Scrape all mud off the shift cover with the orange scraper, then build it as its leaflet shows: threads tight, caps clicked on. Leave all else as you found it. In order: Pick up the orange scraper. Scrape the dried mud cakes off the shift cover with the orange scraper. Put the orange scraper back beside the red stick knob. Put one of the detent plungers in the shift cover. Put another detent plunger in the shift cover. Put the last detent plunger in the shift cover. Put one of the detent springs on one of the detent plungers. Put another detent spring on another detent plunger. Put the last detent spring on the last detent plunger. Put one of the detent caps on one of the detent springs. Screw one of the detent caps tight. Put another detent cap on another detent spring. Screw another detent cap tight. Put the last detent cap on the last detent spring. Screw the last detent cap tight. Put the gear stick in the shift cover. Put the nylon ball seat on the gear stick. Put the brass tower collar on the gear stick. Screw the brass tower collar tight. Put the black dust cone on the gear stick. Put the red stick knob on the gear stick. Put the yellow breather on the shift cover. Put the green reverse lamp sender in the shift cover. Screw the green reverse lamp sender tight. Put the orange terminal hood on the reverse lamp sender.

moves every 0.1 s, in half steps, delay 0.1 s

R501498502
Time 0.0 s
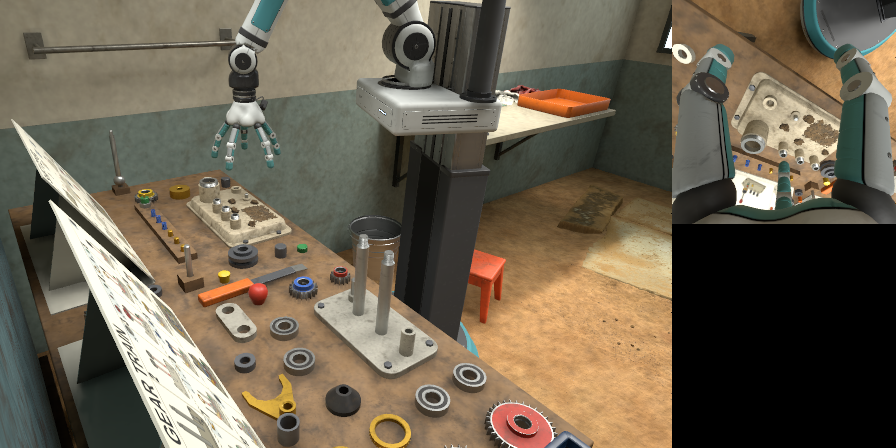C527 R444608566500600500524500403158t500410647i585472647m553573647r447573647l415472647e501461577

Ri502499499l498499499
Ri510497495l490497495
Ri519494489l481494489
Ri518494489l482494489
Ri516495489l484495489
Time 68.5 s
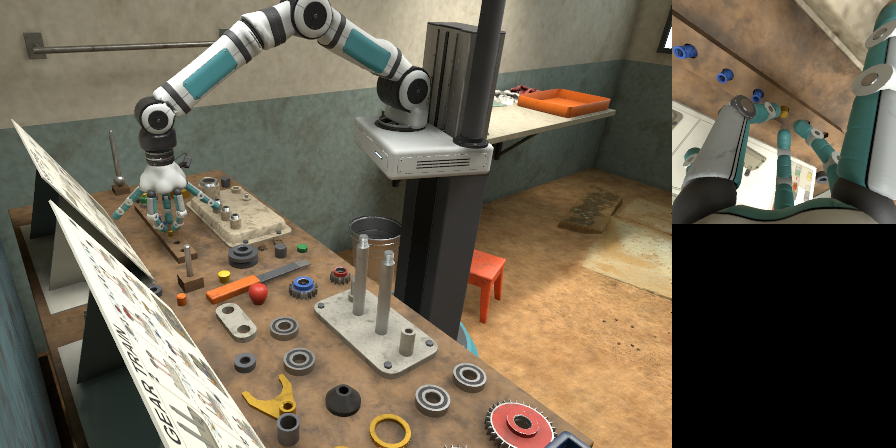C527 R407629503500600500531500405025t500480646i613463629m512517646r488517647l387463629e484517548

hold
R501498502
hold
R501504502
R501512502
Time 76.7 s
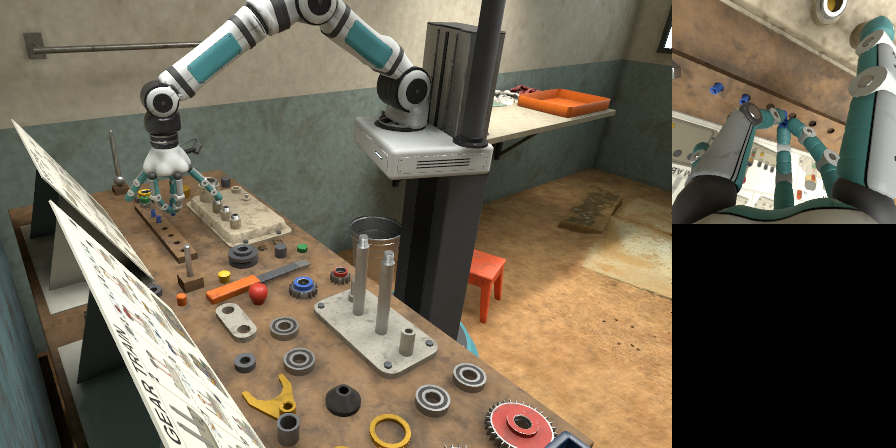C527 R410621511499600500512500401006t500488645i604466637m507508646r493509646l396466637e487510553

R597474498i495502503l506502504
R599484497499498498500i497501502l505502503
R597492498i495502503l506502504
R590498498499498498500
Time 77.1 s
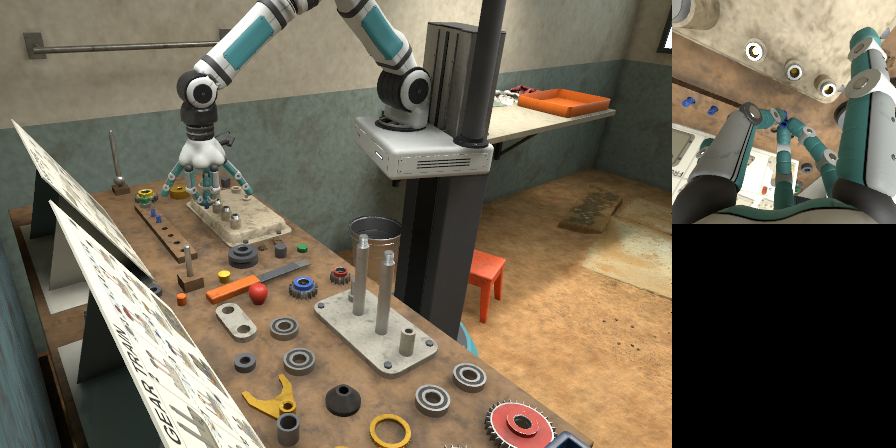C527 R431617510500600500513500401006t500488645i599468640m507508646r493509646l403468641e500496555

R570504501
R547510501i497501501
R523506500
Ri497501501m494494495l500500499
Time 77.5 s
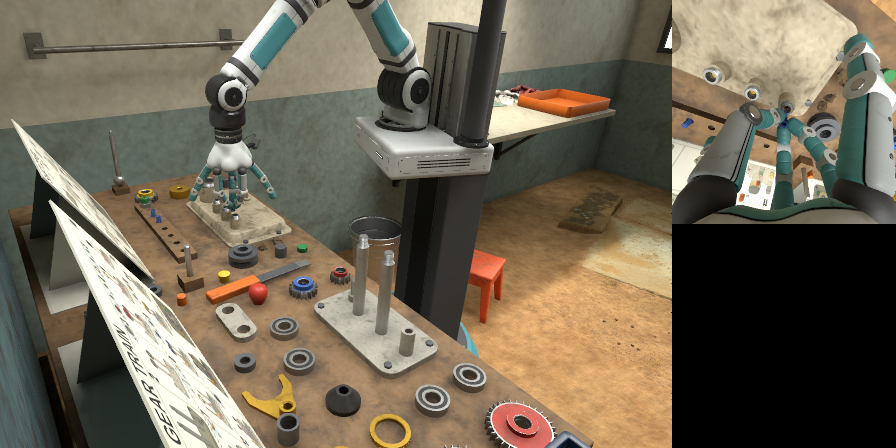C527 R445618510500600500514500401006t500488645i593470643m507508646r493509646l406469644e508490556

Ri496501502
R501498504
R501500504r506494495l503501501
R503508501
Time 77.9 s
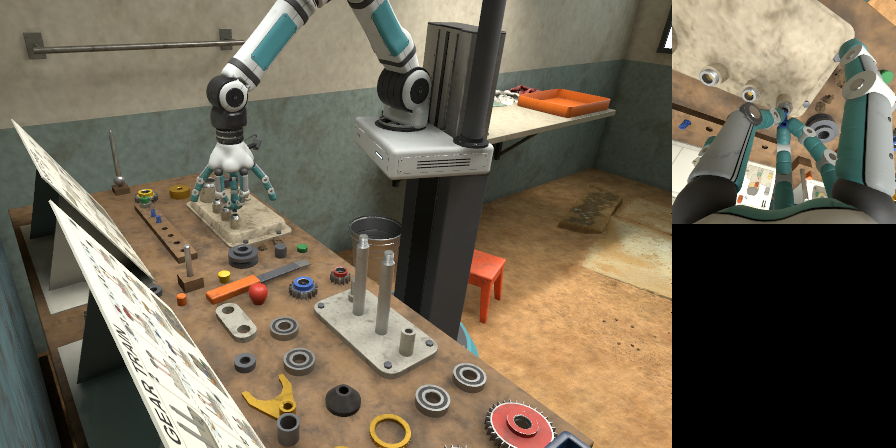C527 R445618510500600500514500401006t500488645i590471645m506508646r493509646l407470643e508490556

R502516499
R502518499
R501516502t500507497m496496497r504496497
R501508502t500502499m498499499r502498499
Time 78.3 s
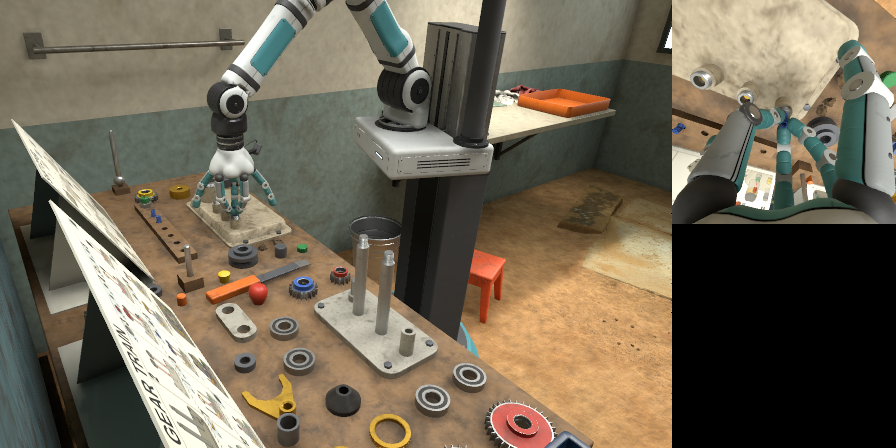C527 R445622509500600500514500401006t500488645i589471645m507508646r493509646l410471644e507492555

Rt500499500m500501500r500501500l499500500
hold
Rt500499500m501500500r499501500
Rm501501499
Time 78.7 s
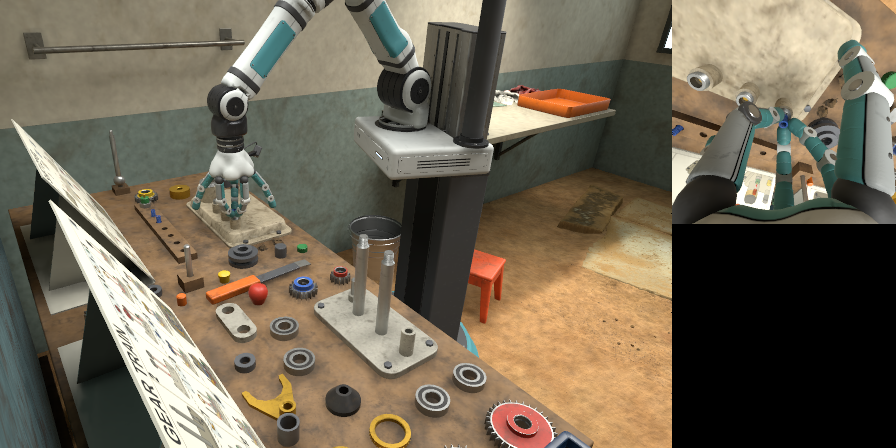C527 R445623509500600500514500401009t500487646i589471645m507510646r492510646l409470644e506492555

Rt500497500m502502500r498502500
Rt500493500i508497496m504506500r496506500l493498496
Rt500495500i513496492m503504500r498504500l487496492
R497486503500498500500i513496492m502503500r498503500l485495490
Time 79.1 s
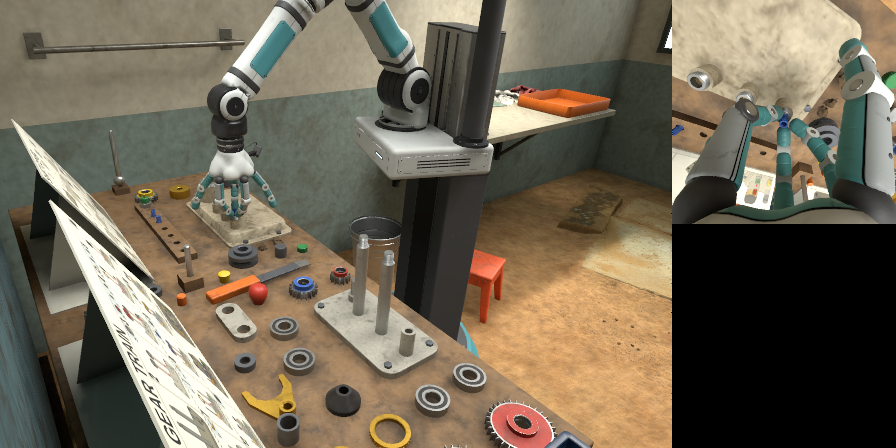C527 R445623509500600500514500401017t500482646i593470644m510513646r490513646l406470643e506492555

R491470505t500498501i513496491m502503501r498502501l488496491
R463470511500498500500i512496491l490497492
R427484517500496500500r499502500l493498494
R404500523500494500500i506498495l495498496
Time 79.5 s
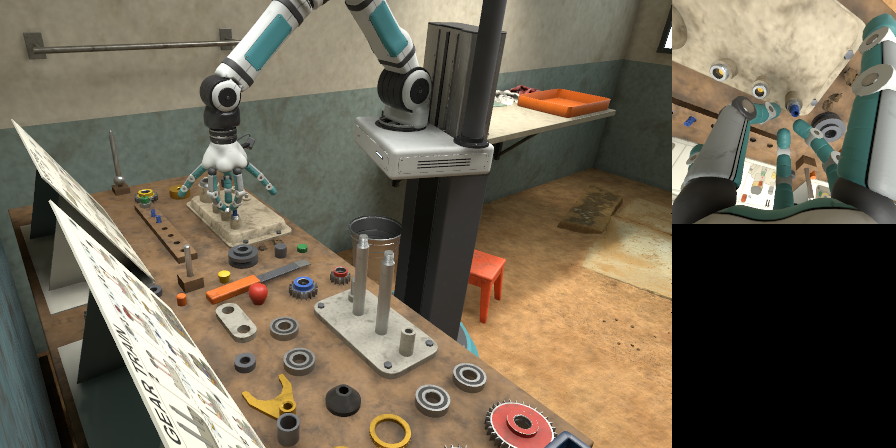C527 R441618510500600500515500401023t500480646i606466635m512515646r488515647l392465633e506492556

R398506525501492502500
R400510524501492502500i502499498
R400514524500494500500
R402520523500494500500
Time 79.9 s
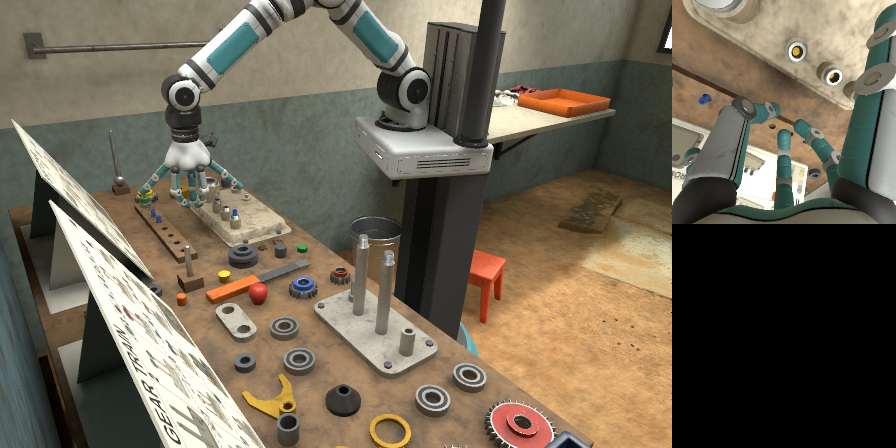C527 R416620516501600500521500402024t500479647i612463630m512516647r488517646l387463629e494501556

R406526522499494503500
R424530518499494503500
R450532513
R475524509501498502500
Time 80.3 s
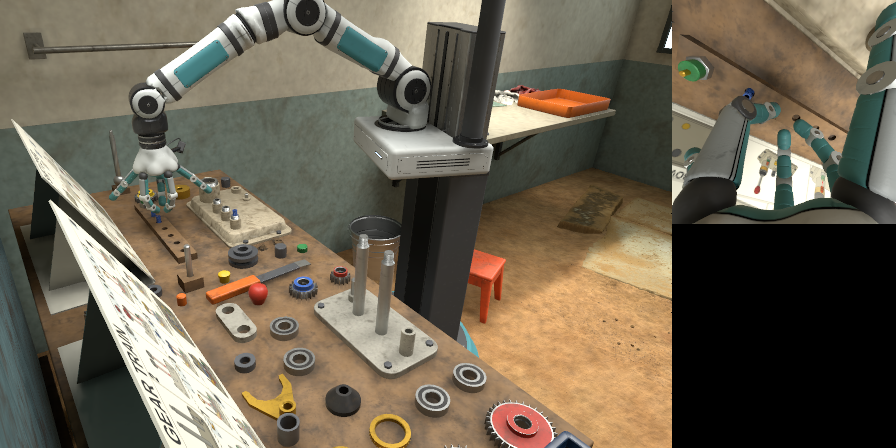C527 R397627520501600500526500403025t500479647i613463629m512516647r488517646l387463629e481516556

R491510505
hold
hold
hold
hold
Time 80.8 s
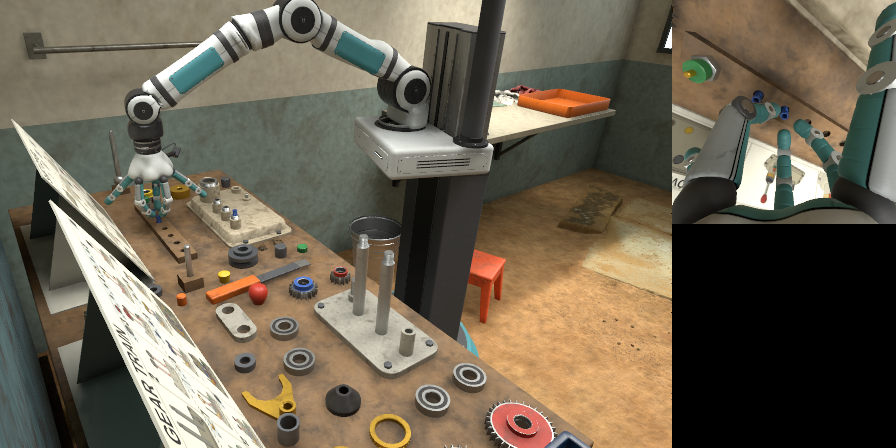C527 R395629520500600501526500404025t500479647i613463629m512516647r488517646l387463629e478520556

hold
R502498499
hold
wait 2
R501506504
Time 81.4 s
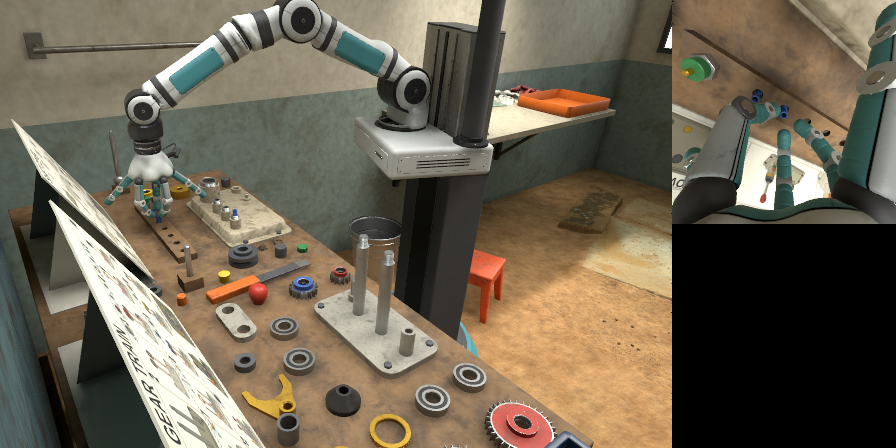C527 R395629520500600501526501404025t500479647i613463629m512516647r488517646l387463629e479520556

R503514503
R503518501
R501518502t500502500m498499500r501499500
R501510502t500505500m497496500r502496500
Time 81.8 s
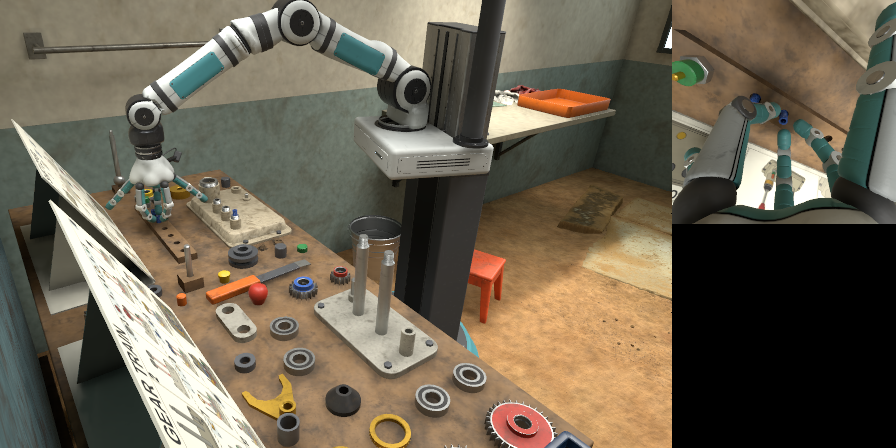C527 R395633520500600501526501404025t500479647i613463629m512516647r488517646l387463629e478521556

Rt500505500m497496500
Rt500505500m497495500r503496500
Rt500505500m497495500r503496500
Rt500505500m496495500r503496500
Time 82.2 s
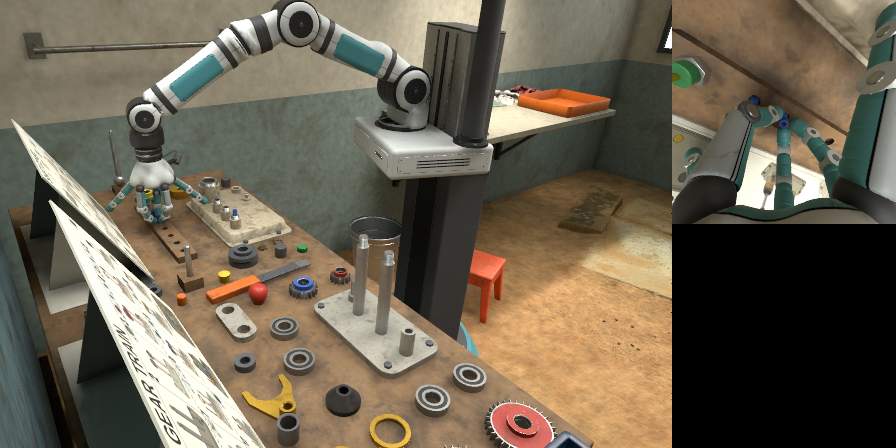C527 R395634520500600501526500404014t500485647i613463629m509512647r490513647l387463629e477522555

Rt500504500r503496500
Rt500503498i499500501m497497498r502498499
Rt500507495i496502504m496495495r504495496l503501502
R501496502t500509494i494502505m495494494r504495495l506502506
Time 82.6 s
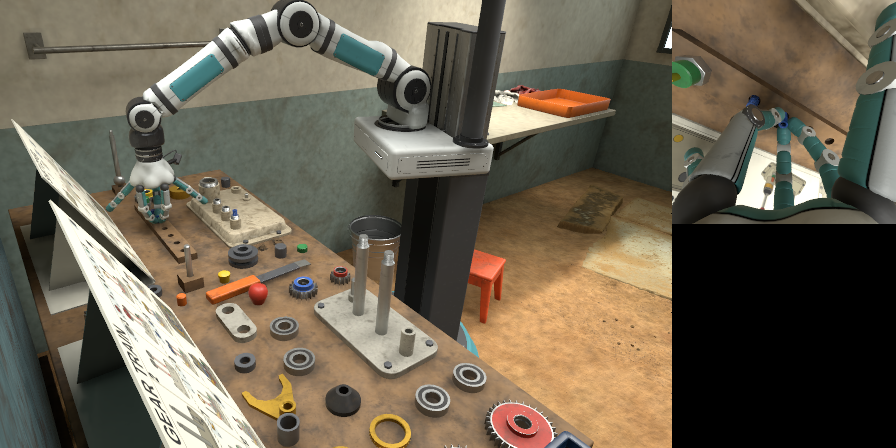C527 R395634520500600501526500404008t500488647i613463629m507509647r492510647l387463629e477522555

R503480503i494502505m495494495r505494495
R510460503t500509495i494502505m495493496l506502505
R533446503498498501500i494502505m495493496r505493496l506502505
R560444502i494502505l506502505
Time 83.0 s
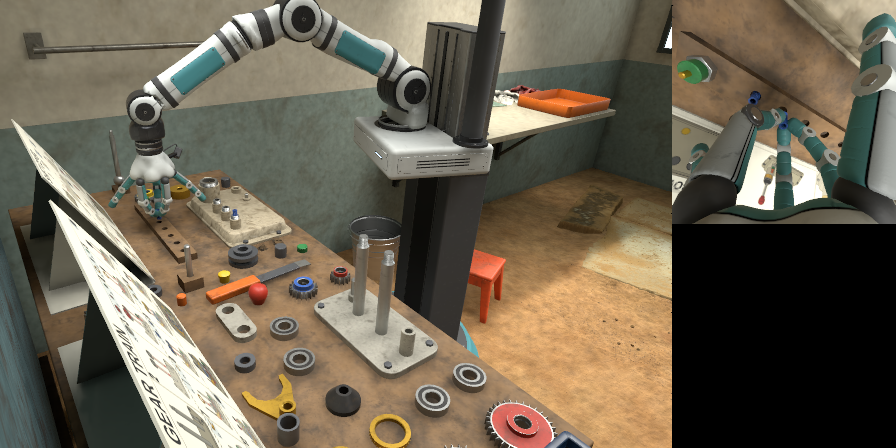C527 R397628520500600500526500404006t500489646i606466635m507509646r493510646l394465635e479519556

R579450502500496500500t500509495i494502504l506502504
R590460503i495502504l505502504
R594468501500498500500
R594474501499496498500i496501502m494493495l503501502
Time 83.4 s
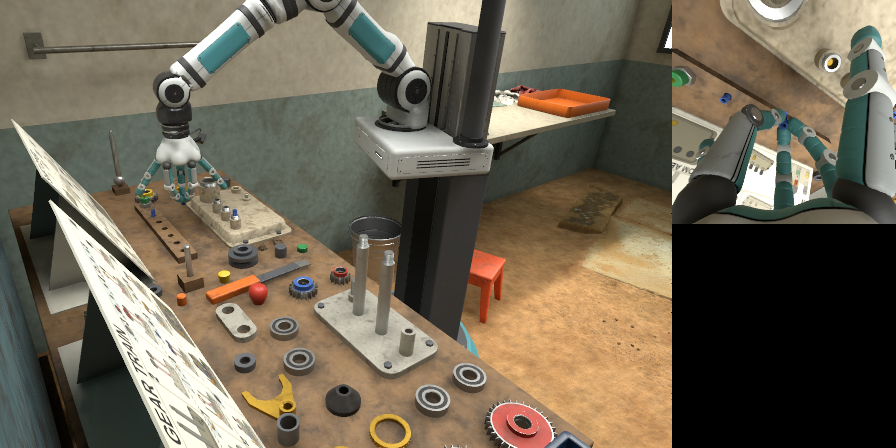C527 R414618520499600500529500404006t500489646i599468640m507508646r493510646l400468640e491503558

R592482502i500500499l501500500
R586492504499498498500
R566506502500498500500l501500500
R541516503l504501502
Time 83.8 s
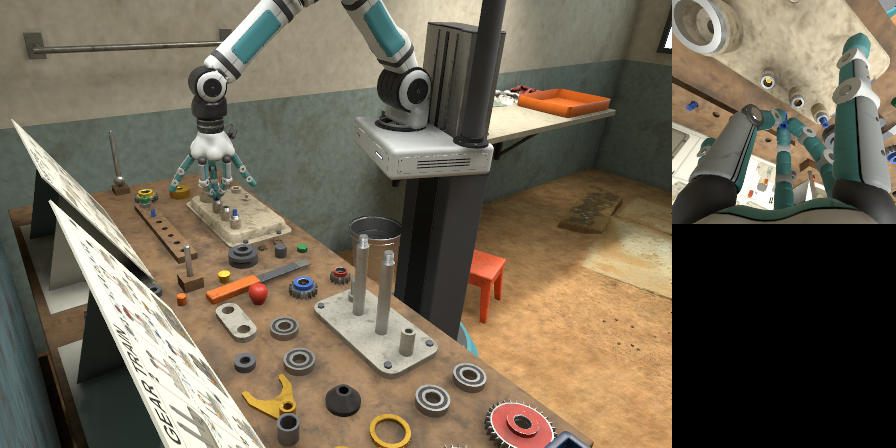C527 R432616520500600500531500405006t500489646i595469643m506508646r493510646l403468641e503492561

R520514502
Rr506493495l505502503
hold
hold
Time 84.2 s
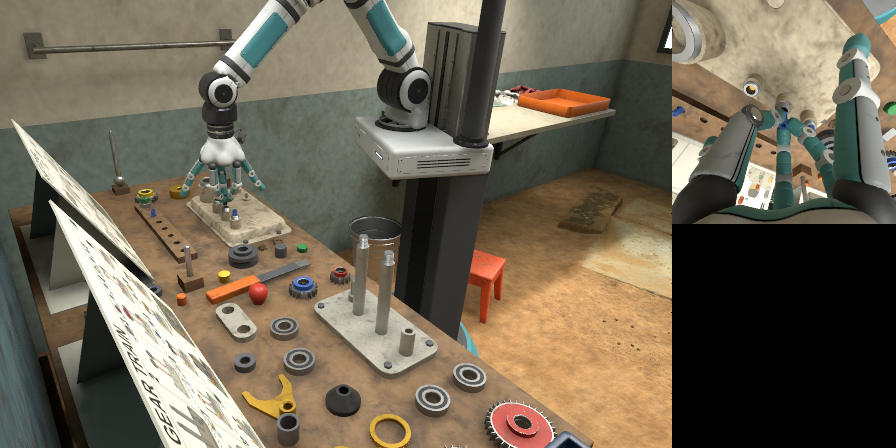C527 R437618520500600500531500405006t500489646i595469643m506508646r493510646l407470643e505490560

R501506504500498500500
R504516505
R503520503
R501516502t500507496i504499497m496495496r504495496
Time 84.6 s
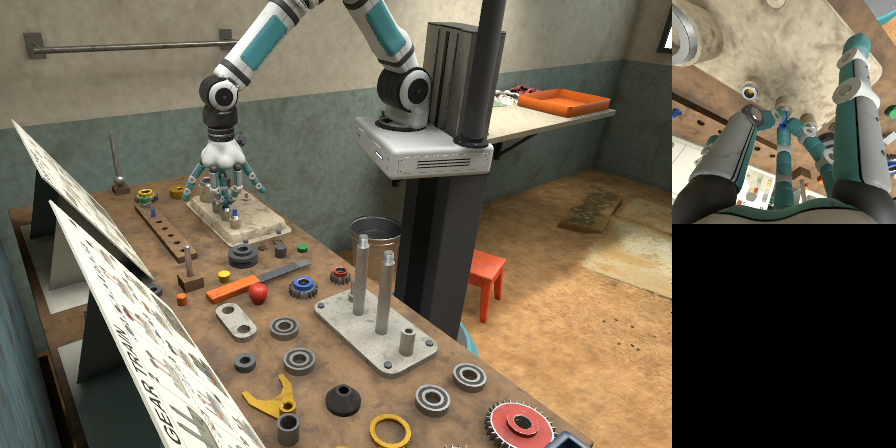C527 R438621520500600500532500405006t500489646i595469643m506508646r493510646l408470644e505491560

R501508502t500502499i501500499m499498499r501498499
Rt500499500i501500500m500501500r500501500
Rr500501500
Rt500499500m500501500r500501500
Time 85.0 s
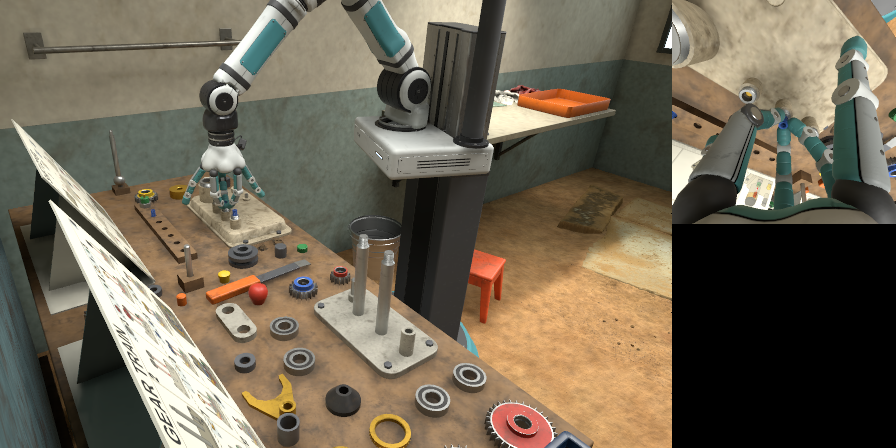C527 R438623520500600500532500405008t500488646i593470644m507509647r492511646l408470644e503492559

Rm501501500r499501500
Rt500497500i504499498m503504500r498503500l496499498
Rt500493500i508497494m505506500r496506500l490497494
Rt500493500i512496491m504506500l488496492
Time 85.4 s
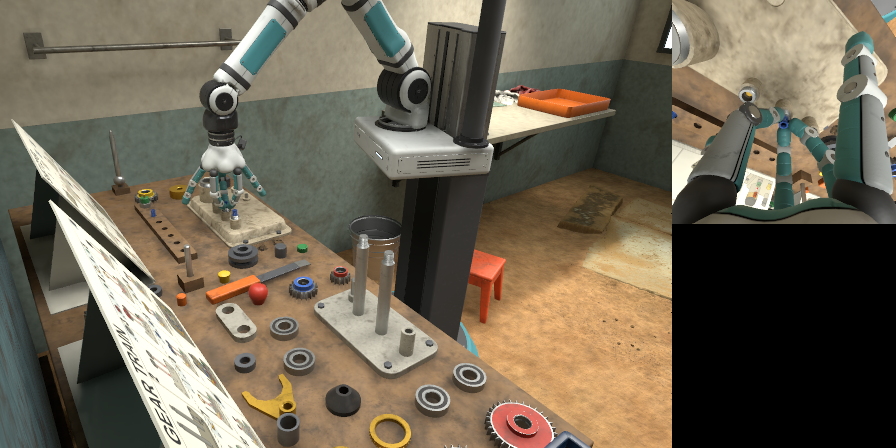C527 R438623520500600500532500405011t500487646i596469643m508511647r491512646l408470644e503492559

R499488498t500498500i508497494m501502500r499501500l488496492
R495472493500502500500t500498500i513496489m501502500r499501500l489496492
R471470489500504500500i509497492l491497492
R432486488500506500500
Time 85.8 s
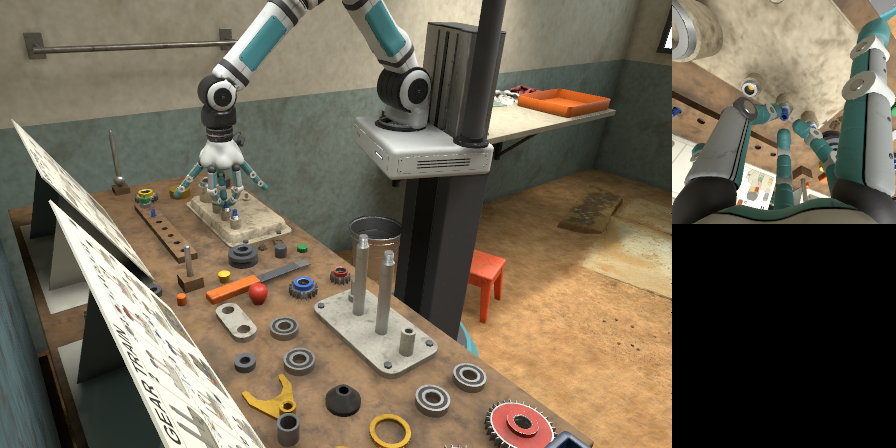C527 R436619519500600500531500405022t500481646i606466636m511515646r489516646l392465634e504491559

R404504493499510498500i506498495
R396514500500510500500
R398518510499510503500i505498495l494498494
R398520517498510501500l493498494
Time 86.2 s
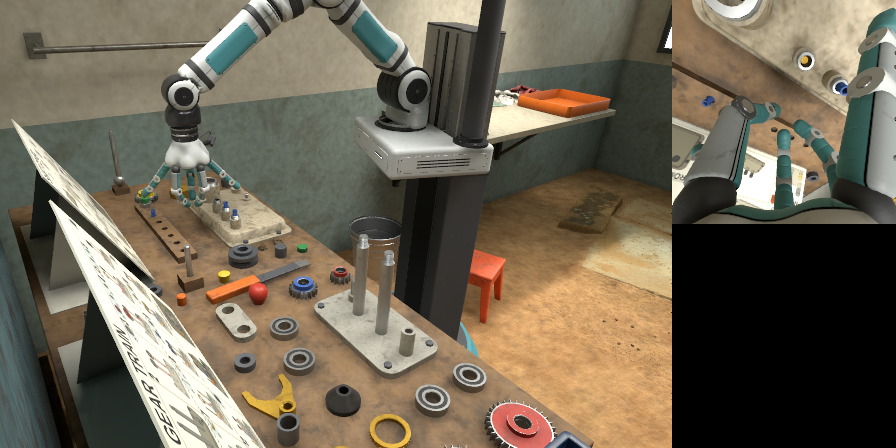C527 R415621518500600500524500403024t500480646i610464632m512516646r488516646l392465634e493501557

R400522524500510500500i503499497
R406524533501510502500l496499496
R425524539499510503500l499500499
R453522542499508503500
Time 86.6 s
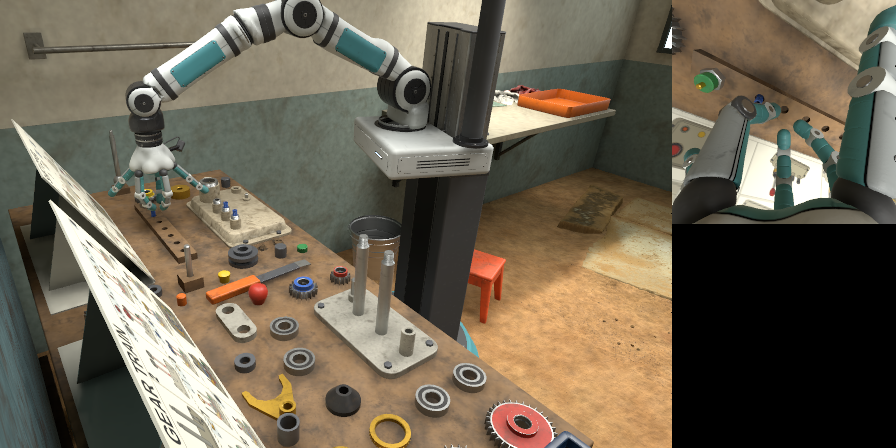C527 R396625522501600500518500402024t500480646i610464632m512516646r488516646l387463629e480517557

R478514533i503499497
R493504515
hold
hold
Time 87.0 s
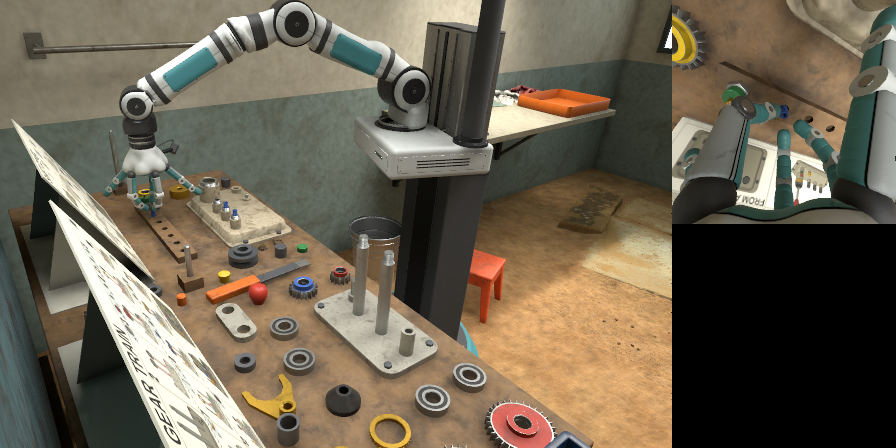C527 R389629529500600500514500401024t500480646i611464631m512516646r488516646l387464629e475522560

R503506503
R501516504
R501520504
R501516502t500501500i501500499m499499500r501499500
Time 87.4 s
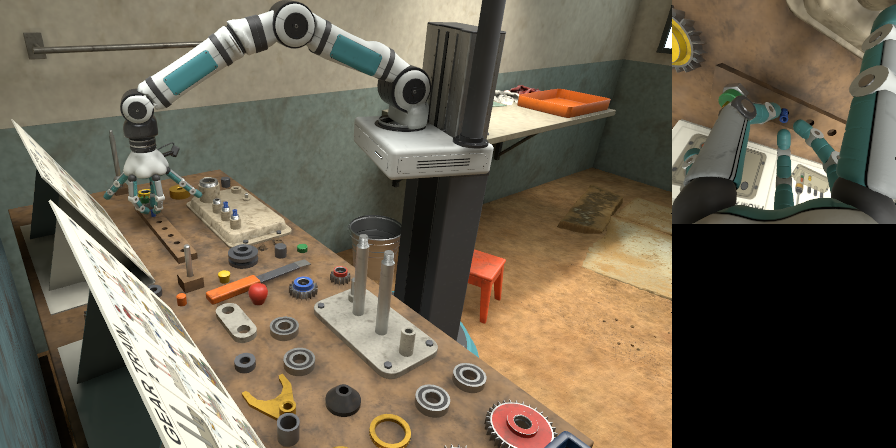C527 R389632529500600500514500401024t500480646i612464630m512516646r488516646l387464629e475523560

R501508502t500504500m497496500r502497500
hold
Rt500504500i502499498m497496500r503497500
Rt500504500m497496500r503497500
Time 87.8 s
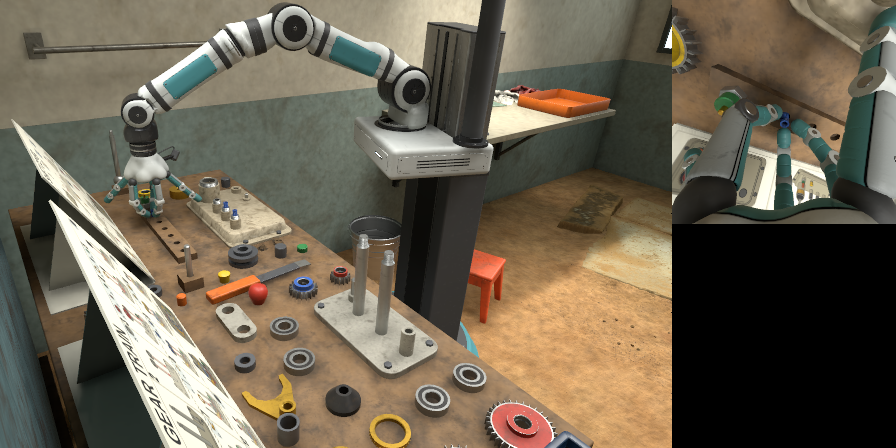C527 R389634529500600500514500401018t500483646i610464631m510513647r490514646l387464629e474524560

Rt500504500m497496500r503497500
Rt500504500m497496500r503496500
Rt500504500r502496500
Rt500503498m498497497r501498498l502500501
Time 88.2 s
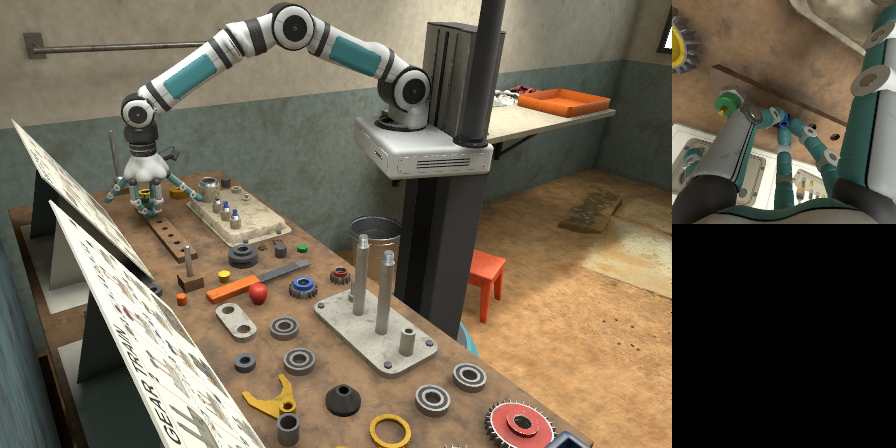C527 R389634529500600500514500401009t500487647i612464630m507510647r492511647l387464629e474524560

R503496501t500504497i497501502m497496496r502497497l506501505
R503480497500498500500t500505496i494502505m496495496l506502505
R508462493500496500500i492503506r503497498l506502505
R532448482500486500500t500506497i494502504m496495497r503497498l506502505
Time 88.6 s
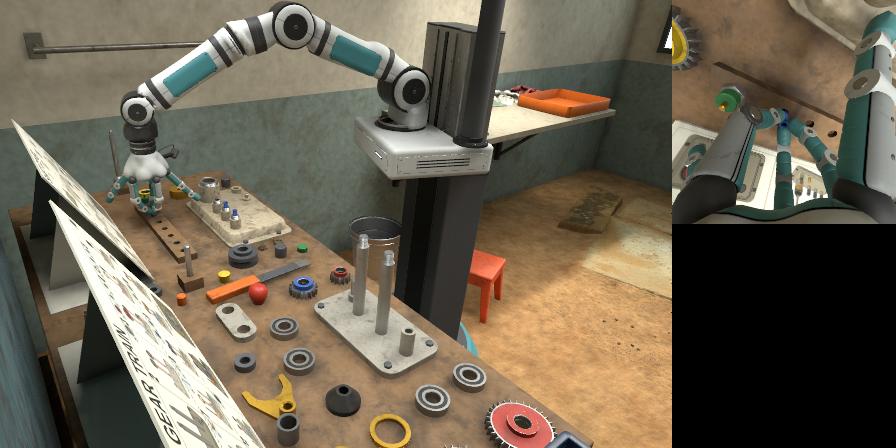C527 R389631528500600500515500401007t500488646i606466636m507509646r493510646l392465633e475524560

R558446478500476500500i497501502l506502505
R578450481500474500500l506502504
R590458490500472500500i502499499l506502504
R593464499500472500500m496494496l506502504
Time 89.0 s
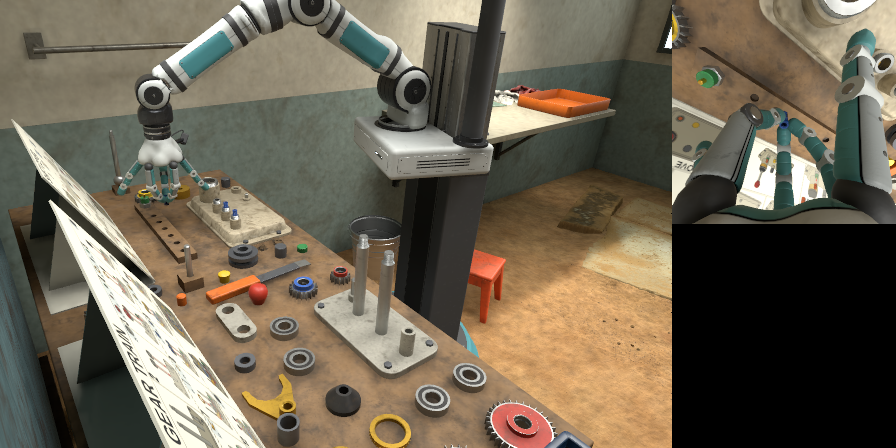C527 R400621524500600500529500404007t500489646i597468642m507509646r493510646l398467638e484511559

R596472507499472498500l507502504
R593484518499472498500t500506496i501500499m495494496r504496497l507502504
R586494527501474497500t500508496m495493496r504495497l506502504
R560506532501478497500t500506496i499501501m495494496r504496497l506502503
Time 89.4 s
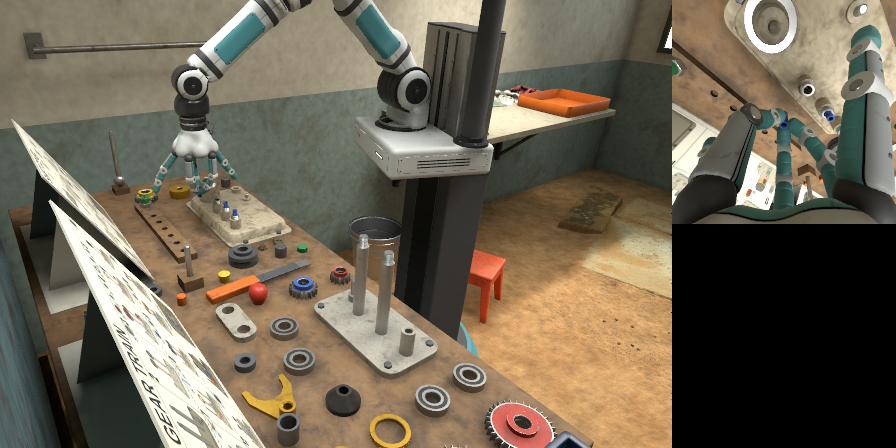C527 R421616525499600500549500413007t500489646i600467640m507509646r493510646l405469642e497496562

R533516533500484500500t500507496i497501502m495493495
R514512523500492500500m495494496l502501500
R505502509t500505497i499500500m496495496r503497498l501500500
Ri499500500
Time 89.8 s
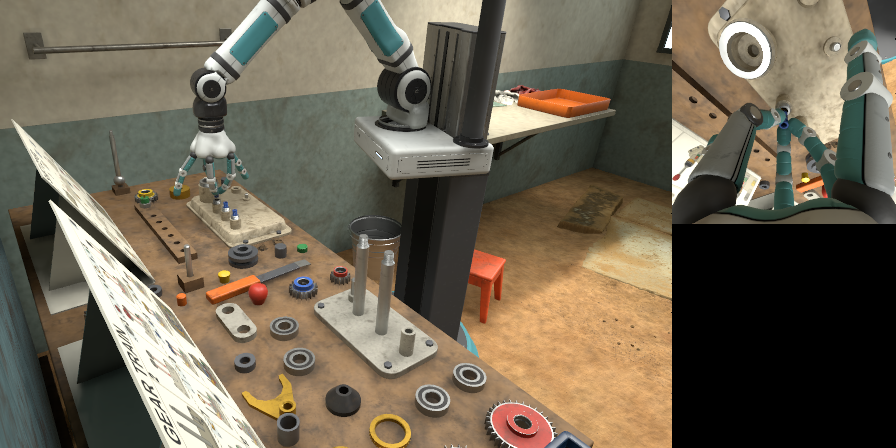C527 R430618531500600500560500420006t500489645i597469642m507509646r493509645l411471645e502491564

Ri499500500
R501500502i496501502r503498498
R501508502
R503516501i496501502
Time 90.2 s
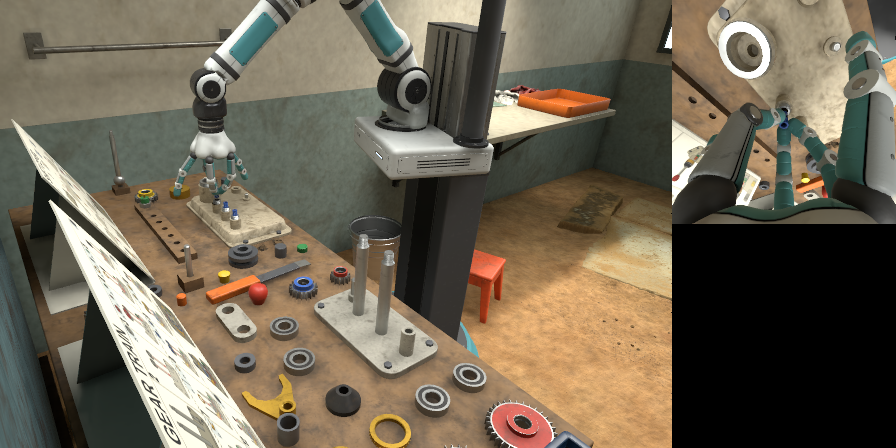C527 R430619531500600500560500420007t500489645i595469643m507509646r493510646l411471645e502491564

R503518501
R503516501t500504498i498501501m497496498r502498499
R501508502t500501499i501500500m499499499r501499499
Rt500499500m500501500r500501500
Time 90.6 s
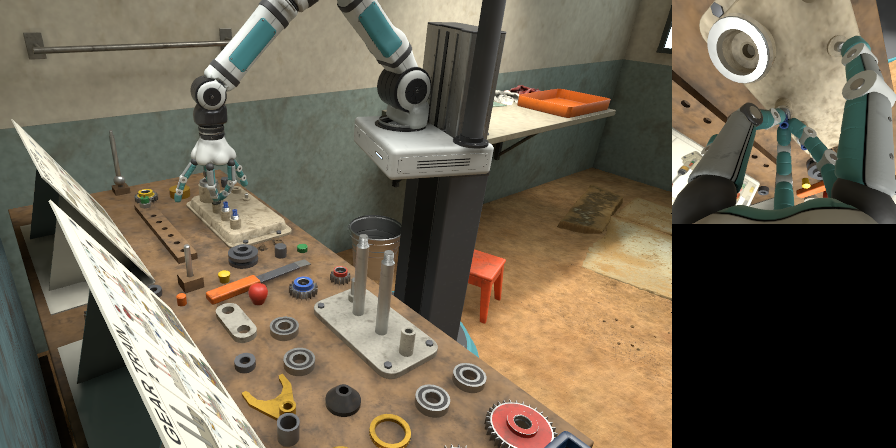C527 R430623531500600501560500420007t500489645i592470644m507510646r493510646l411471645e500493563

Ri502499499
Rt500499500m501501500r499501500
Rt500499500r499501500
Rt500497500m502502500r498503500
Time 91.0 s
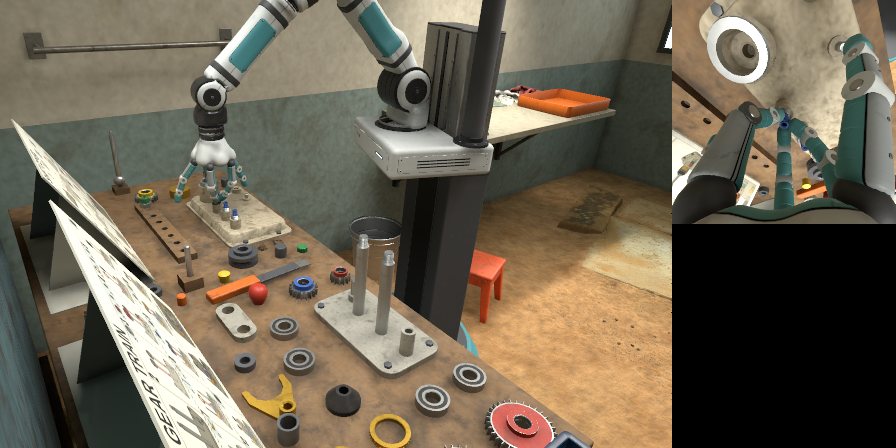C527 R430623531500600500560500420010t500487646i594469643m508511646r492511646l411471645e500493563

Rt500494500i506498496m504505500r496505500l492497496
Rt500494500i512496492m504506500l487496492
Rt500495501i513496491r497504501l487496492
R501492504i512496491l487496491
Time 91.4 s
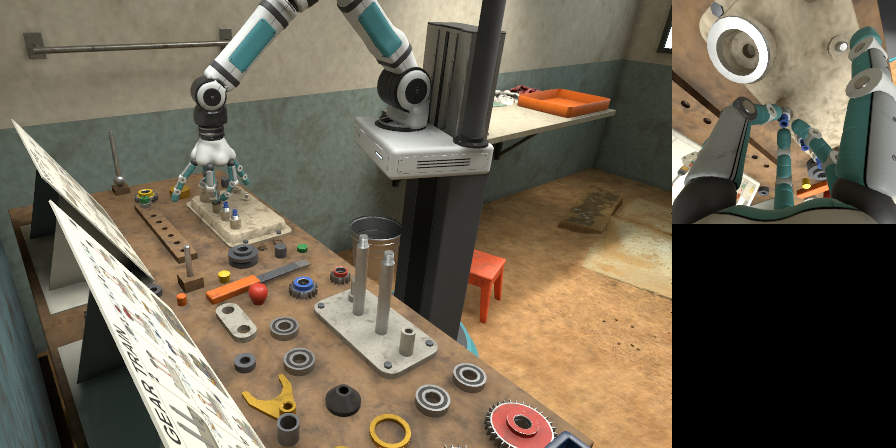C527 R430623531500600500560500420021t500481646i601467639m511515646r489515646l403468641e500493563

R501476504i508498493l491497494
R503462501i506498495l493498495
R503458501l494498496
R501466502l495498496
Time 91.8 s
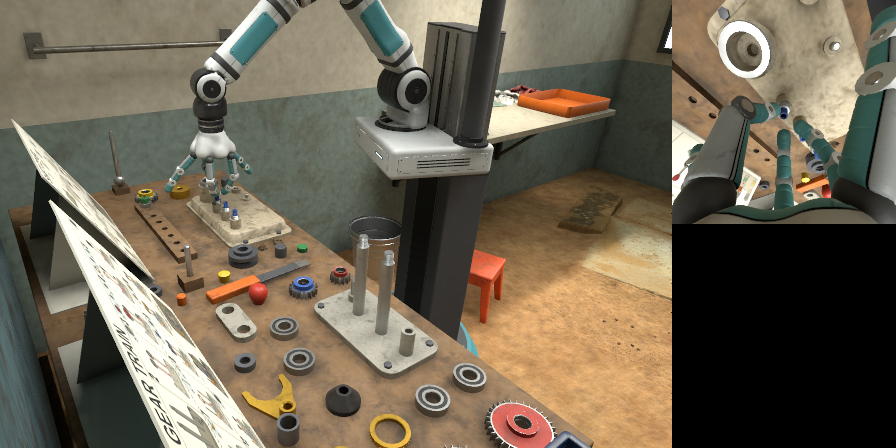C527 R430617531500600500560500420025t500479647i612464630m512517646r488517646l392465633e502491564

R501482502l496499497
R501494502
hold
hold
Rt500498501m501502501r499502501
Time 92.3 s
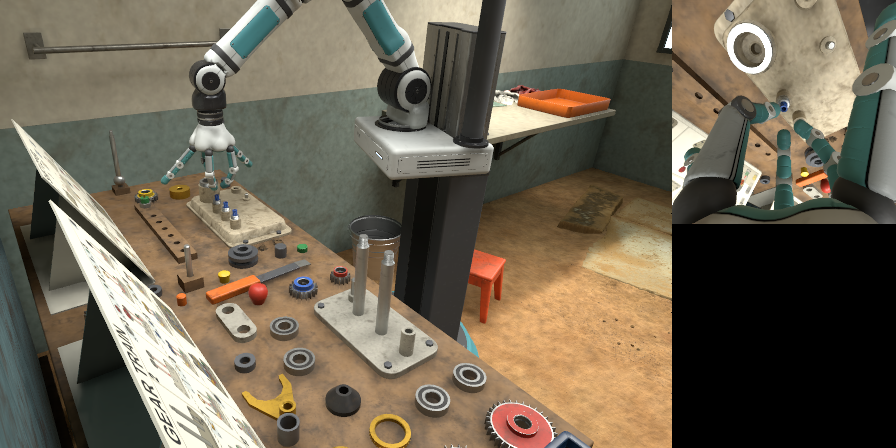C527 R430614531500600500560500420025t500479647i613463629m512517646r488517646l387463629e504490565

Rt500484505i494502505m509513505r491513505l506502505
Rt500460507i485505512m523532507r477532507l515505512
Rt500446502i477508515m534547502r466547502l523507515
Rt500449496i478507513m532544496r467545496l522507513
Rt500466493r478529493
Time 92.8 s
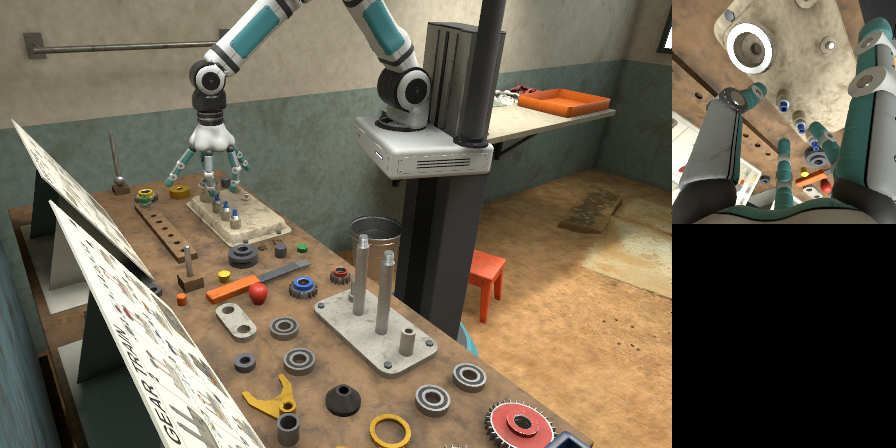C527 R430614531500600500560500420093t500444654i600467639m531544654r469543654l399467639e504490565

Ri493502503r490514494
Rm504505497
hold
Rm501501499
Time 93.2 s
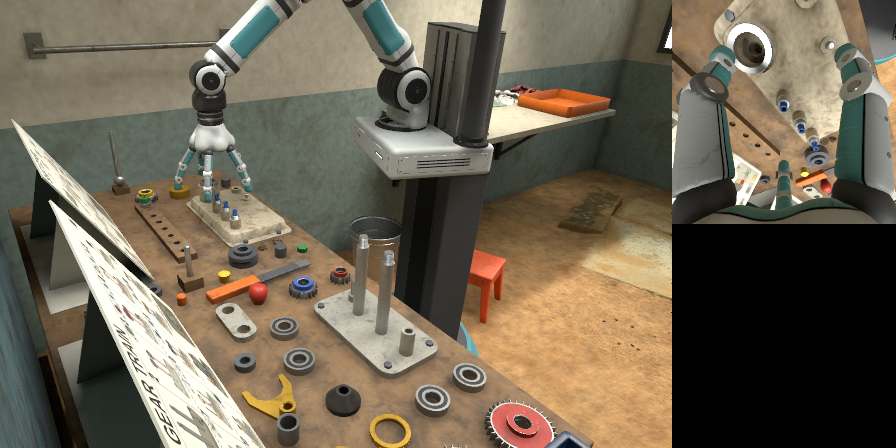C527 R430614531500600500560500420158t500411647i586472647m551571648r448571647l414472647e504490565

R506496498500498500500t500506500i497501500m499499500r501498500l503501500
R517488488500492500500t500510500i494502500m497495500r503495500l506502500
R527482480500486500500t500512500i492503500m495493500r505493500l509503500
R532484476500484500500t500509500i491503500m494492500r506492500l510503500
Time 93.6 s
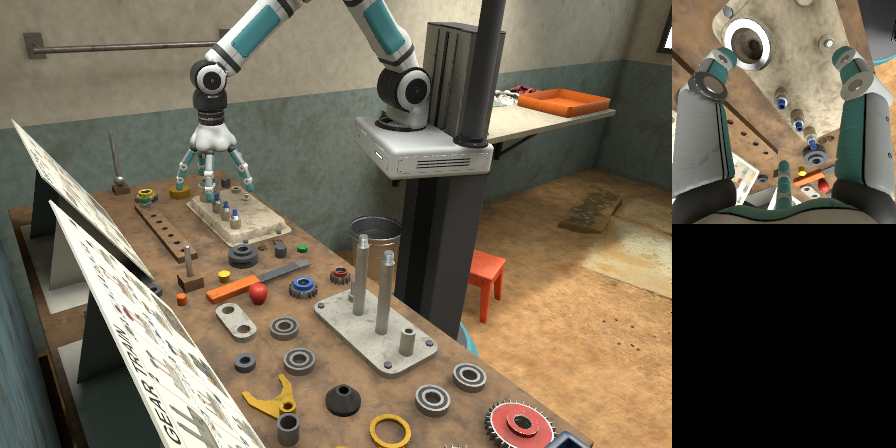C527 R431614530500600501561500421158t500413647i584473647m552572647r448571647l416473647e505489565

R533490474500484500500t500507500i490503500m494492500r506491500l510503500
R533494474498486501500t500505500i490503500m494491500r507491500l510503500
R533496474497486499500t500504500i490503500m494491500r507491500l510503500
R533498474499484498500t500504500i490503500m494491500r507491500l510503500
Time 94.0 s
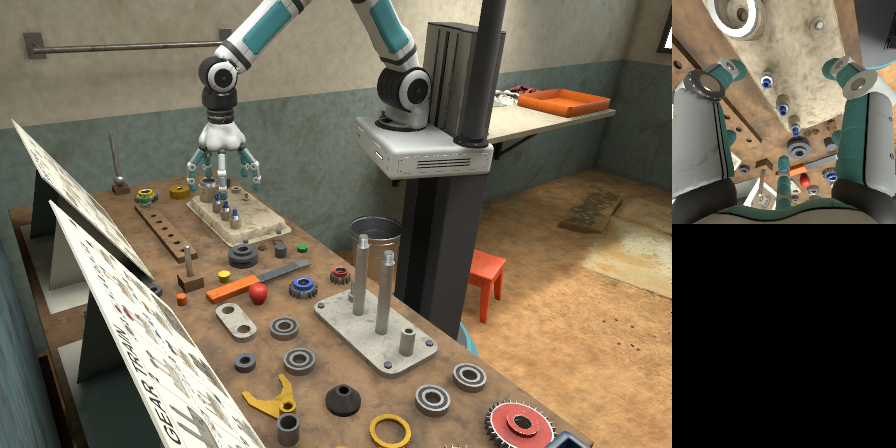C527 R438611523500600500571501429132t500426647i571477647m544560647r456560647l430477647e509487563

R533498472500484500500t500506500i490503500m493491500r507491500l510503500
R533500472500486500500t500507500i490503500m493491500r507491500l510504500
R533502474500486500500t500508500i490504500m493491500r507491500l510504500
R533504474500484500500t500508500i489504500m493491500r507490500l510504500
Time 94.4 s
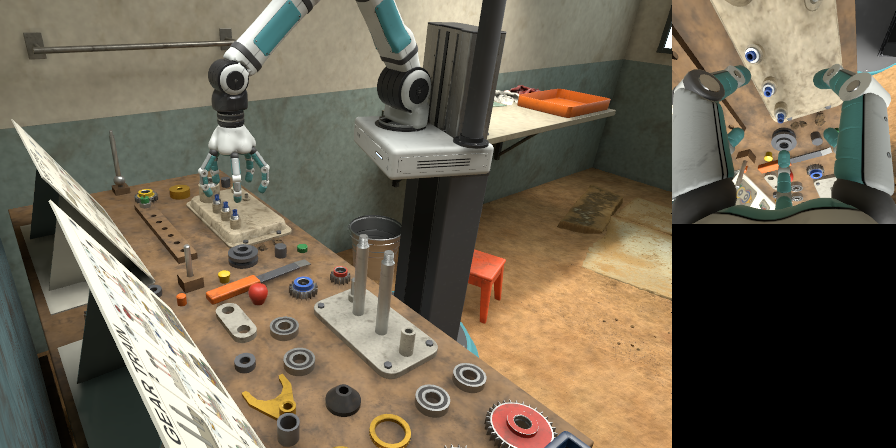C527 R444611517500600500578500437113t500431647i560480647m537551647r463551647l440480647e512486561

R531504474498484501500t500508500i489504500m493491500r507490500l511503500
R531506474497486499500t500508500i489504500m493491500r507490500l511503500
R533508474499486498500t500509500i489504500m493490500r507490500l512504500
R533508474500486500500t500510500i489504500m493490500r507490500l512504500
